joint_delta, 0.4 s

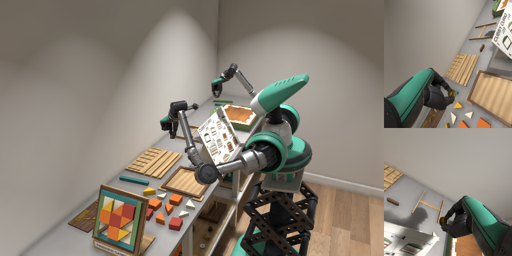R joints 75 58 -19 94 57 -106 21, 530 -416 348, 0 0 -100, 98 -19 0, 2, tips 16 34 125, 16 58 126, 6 44 67, -10 42 60, -22 41 54. L joints 81 46 -27 97 77 -103 3, 526 242 348, 0 0 -100, -83 56 0, 2, tips 15 -34 125, 16 -57 126, 6 -45 63, -10 -43 56, -22 -42 51. Torso joints 221. Base. Camera -175 1524 1089, 38 -82 -43, -91 -42 0

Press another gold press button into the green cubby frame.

R500500500501500500500498t501506499i501494498m500500499l501500499 L500500500500500500500498t502486495i502513495m500500500r500500500l501501501 B482409500
